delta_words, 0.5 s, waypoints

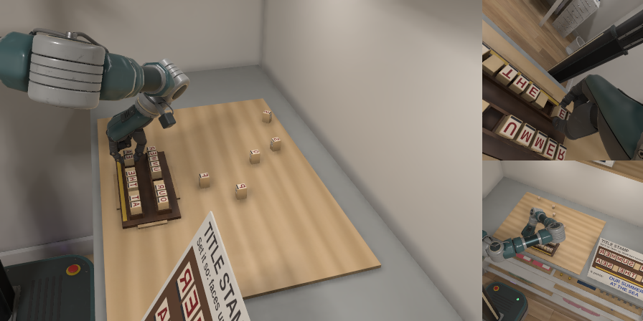R -257 598 848, -5 99 16, -96 0 -28, 7, tips 15 32 124, 15 63 125, 6 45 63, -10 43 56, -22 42 51. Base. Camera 643, 1 58 82, 100 -1 0

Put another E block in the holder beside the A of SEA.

R right 0 open 9t500494500i500504500m500499504r500499502l500498503 B500500500
